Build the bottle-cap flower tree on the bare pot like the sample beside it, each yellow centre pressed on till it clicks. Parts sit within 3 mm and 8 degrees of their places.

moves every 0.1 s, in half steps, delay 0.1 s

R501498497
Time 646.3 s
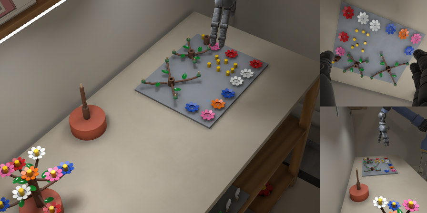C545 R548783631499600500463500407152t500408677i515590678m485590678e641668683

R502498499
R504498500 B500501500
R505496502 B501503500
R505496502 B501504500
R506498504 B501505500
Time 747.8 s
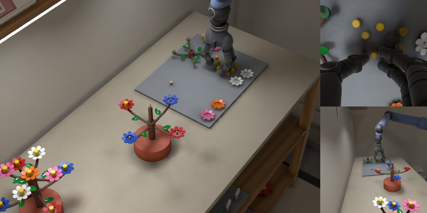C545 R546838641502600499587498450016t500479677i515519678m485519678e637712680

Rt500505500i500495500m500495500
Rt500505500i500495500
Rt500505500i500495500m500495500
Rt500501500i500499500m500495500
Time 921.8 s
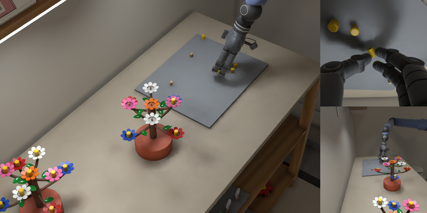C545 R547835635458590489480479404002t500485676i515512678m485509677e674732691

R506498499492500535500
R506498499492500535500
R506500499492500535500
R506500499492500535500
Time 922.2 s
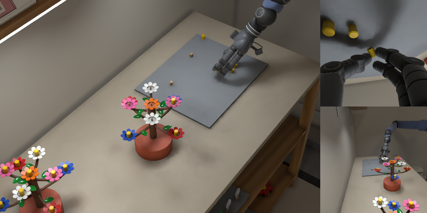C545 R547835635437576484486469406002t500485676i515512678m485509677e695742692

R506498499495500527500
R504500500496500520500
R502504499
R502510499
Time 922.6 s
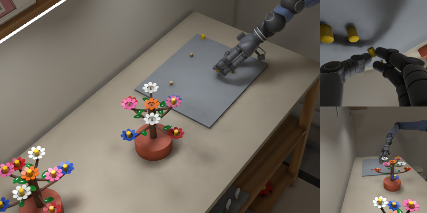C545 R548836635425564482492464407002t500485676i515512678m485509677e708748690

R501508497
R501506497
R504502498501500502500
R506500499
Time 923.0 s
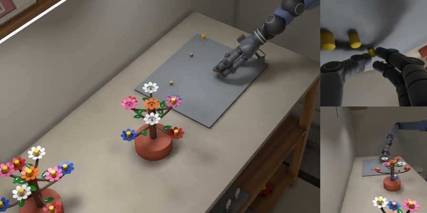C545 R548838635425564482492464407002t500485676i515512678m485509677e709749690

R508498498
R505498497
R505498497
R506498499
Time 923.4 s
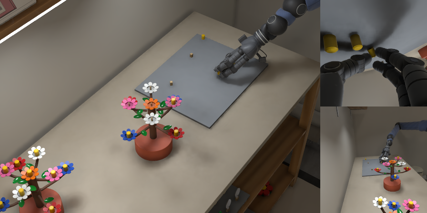C545 R549838635425563482492464407002t500485676i515512678m485509677e710750689

R506498499
R505498497
R505500497
R504500500i500499500
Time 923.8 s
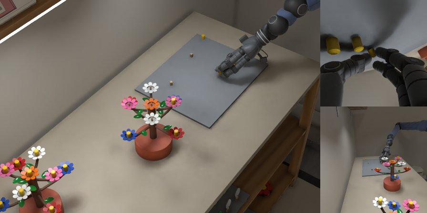C545 R550838636425563482492464407002t500485676i515512678m485509677e712750689

R504500498t500501500
Rt500499500i500501500m500501500
Rt500497500i500502500m500503500
Rt500495500i500504500m500504500
